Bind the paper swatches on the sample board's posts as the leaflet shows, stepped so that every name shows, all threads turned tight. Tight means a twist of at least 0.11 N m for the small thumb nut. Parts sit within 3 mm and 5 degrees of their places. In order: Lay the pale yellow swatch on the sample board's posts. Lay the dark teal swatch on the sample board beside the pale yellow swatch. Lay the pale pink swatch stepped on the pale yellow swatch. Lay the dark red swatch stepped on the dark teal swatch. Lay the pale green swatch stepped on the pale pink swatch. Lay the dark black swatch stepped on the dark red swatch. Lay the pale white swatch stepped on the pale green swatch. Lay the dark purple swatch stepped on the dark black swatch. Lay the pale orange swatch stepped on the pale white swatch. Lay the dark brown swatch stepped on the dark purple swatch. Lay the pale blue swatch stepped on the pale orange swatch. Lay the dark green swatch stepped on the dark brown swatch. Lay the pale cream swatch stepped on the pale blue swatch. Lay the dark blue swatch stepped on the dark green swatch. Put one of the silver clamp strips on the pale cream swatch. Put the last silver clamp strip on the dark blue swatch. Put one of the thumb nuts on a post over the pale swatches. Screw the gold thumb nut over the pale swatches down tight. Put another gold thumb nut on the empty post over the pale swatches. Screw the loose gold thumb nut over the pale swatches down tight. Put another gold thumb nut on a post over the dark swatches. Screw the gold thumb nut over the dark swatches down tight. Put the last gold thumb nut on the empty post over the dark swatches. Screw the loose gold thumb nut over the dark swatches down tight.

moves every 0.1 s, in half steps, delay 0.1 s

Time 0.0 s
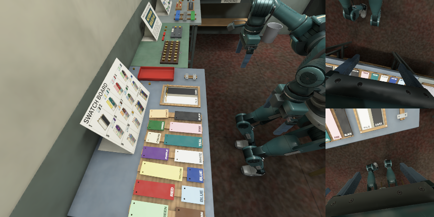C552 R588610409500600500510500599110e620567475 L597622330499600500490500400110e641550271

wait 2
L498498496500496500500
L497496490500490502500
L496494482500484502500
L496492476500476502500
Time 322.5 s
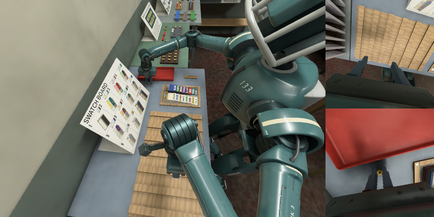C552 R468673443500600500599500488014e538611466 L506623289500600500512500599066e541595228

R504428499500494500500e505466509
R517442494500470500500e511474513
R531468486500440500500e519482519
R540488480500416500500e524490522
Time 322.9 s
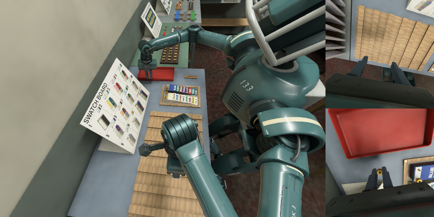C552 R472662442500600500599500512014e541604470 L506623289500600500512500599066e542594228

R546500479499402498500
R549504477499396498500
R551506477500394500500
R551506477500394500500
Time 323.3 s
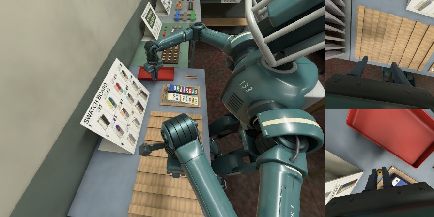C552 R484662436500600500554500584014e547605474 L506623289500600500512500599066e541595228

R549506477502396499500
R546506479502406499500
R540506480499418498500
R531504486499438498500
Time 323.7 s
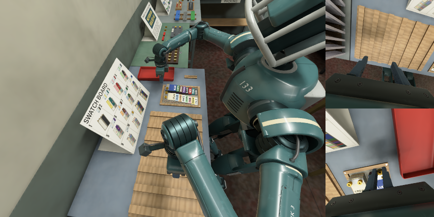C552 R494663431500600500489500599014e551605477 L506623289500600500512500599066e541595228

R520502491500458500500
R509500495500478500500
R504500499
R500500500
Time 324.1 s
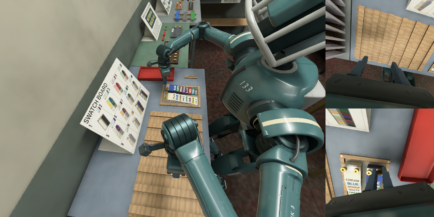C552 R496664430500600500475500597014e553605478 L506623289500600500512500599066e541595228

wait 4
R503500501
R507502502
R509504503
R511504503
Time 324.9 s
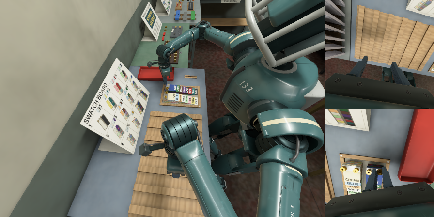C552 R497664431500600500475500597014e554605478 L506623289500600500512500599066e541595228

R511504503
R509504501
R509504501
R509506503
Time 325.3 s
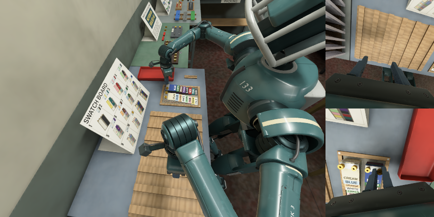C552 R499665431500600500475500597014e556605479 L506623289500600500512500599066e541595228

R509506503
R507508502
R503510501
R500510500
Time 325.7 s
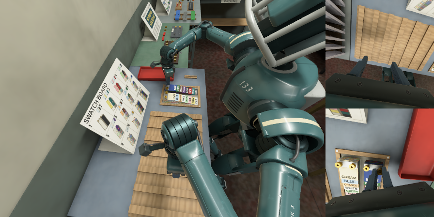C552 R501666432500600500475500597014e557606480 L506623289500600500512500599066e541595228

R500510500
R500512500
R500508500502500499500
R500500500500500500500
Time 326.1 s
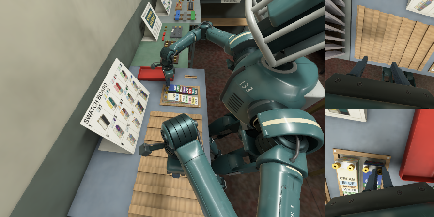C552 R500668431500600500475500597014e557607480 L507623289500600500512500599066e541595228

hold
hold
hold
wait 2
R500500500500550500500
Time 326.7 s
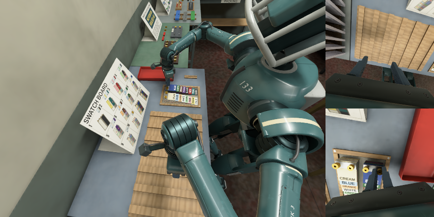C552 R500668431500600500480500598014e557607480 L506623289500600500512500599066e541595228

R500500500500600500500
R500500500500614500500
R500500500500616500500
R500500500498618501500
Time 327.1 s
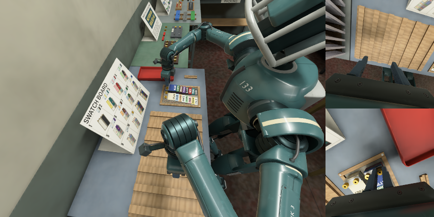C552 R501668432500600500553500584014e557608480 L506623289500600500512500599066e541595228

R500500500498618501500e500498500
R500500500500616500500
R499500498500618500500
R499500498498618501500
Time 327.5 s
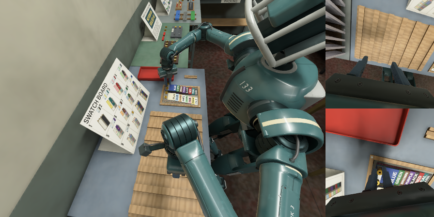C552 R501668432501600500599499511014e557608480 L506623289500600500512500599066e541595228

R500500500498616501500
R500500500500616500500
R500500500500618500500e500498500
R498500501500618500500
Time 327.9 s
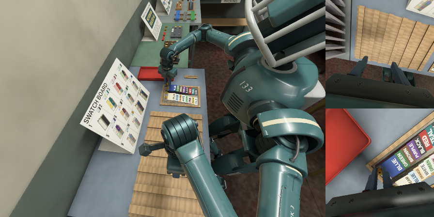C552 R501668431500600500563499422014e557609480 L506623289500600500512500599066e541595228

R498500501500618500500
R500500500501618502500
R500500500501618502500
R500500500500618500500
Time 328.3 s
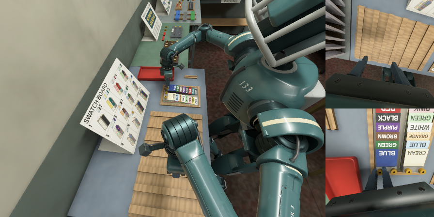C552 R501668431500600500489500401014e557610480 L506623289500600500512500599066e541595228

R500500500498618501500e500498500
R500500500498618501500
R501500502500616500500
R501500502500616500500
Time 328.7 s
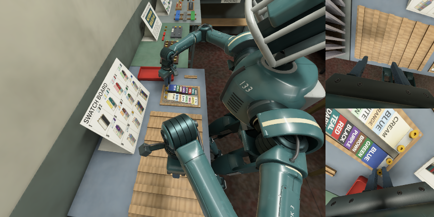C552 R500668431500600500416500446014e557611480 L506623289500600500512500599066e541595228

R500500500500618500500
R501500502500618500500
R501500502500610500500e500498500
R501498502500568500500
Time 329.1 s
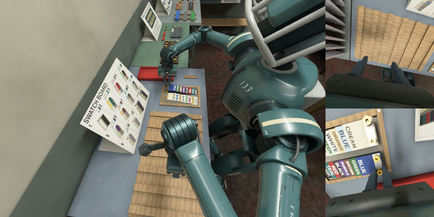C552 R500668431500600500405500530014e557612479 L506623289500600500512500599066e541595228

R503498501500524500500
hold
hold
R500500500500500500510
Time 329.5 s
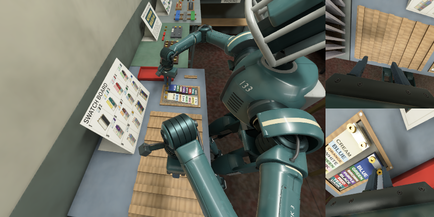C552 R500668431500600500408500540014e557611479 L506623289500600500512500599066e541595228

R500500500500500500509
hold
hold
R500500500500492500500
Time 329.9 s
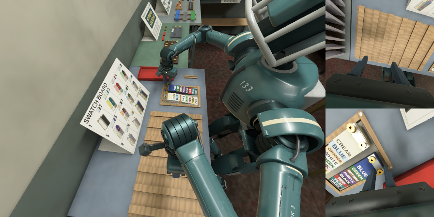C552 R500668432500600500408500540023e557611479 L506623289500600500512500599066e541595228

R500498500500450500500
R500498500500404500500
R500500500500386500500
R500502500502384499500
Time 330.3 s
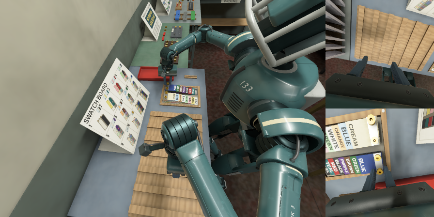C552 R500668432500600500402500482023e557611480 L506623289500600500512500599066e541595228

R500500500502382499500
R500500500500382500500
R500500500500382500500e501492502
R500500500500382500500
